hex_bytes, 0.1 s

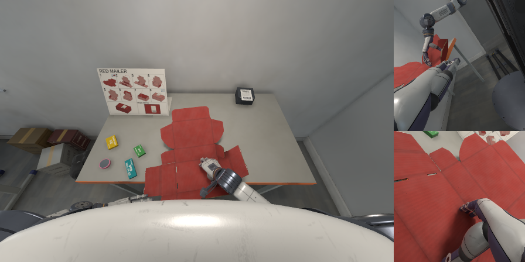R 53 701 205, -1 100 2, -51 -2 86, 96, tips 16 -13 122, 21 106 124, 4 110 124, -13 107 121, -28 104 103. L -286 748 31, 37 93 5, -91 37 -16, 30, tips 56 -104 75, 27 -143 97, 4 -154 102, -18 -145 97, -40 -123 85. Base. Head 0 56. Camera 1496, 0 83 56, 100 0 0

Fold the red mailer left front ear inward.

8008008008008008000FD80381A80C8008008007F67F080E80080080080080080089477B8487DE80B7E2B14800800800800800800800800800800800800800800800800800800800800
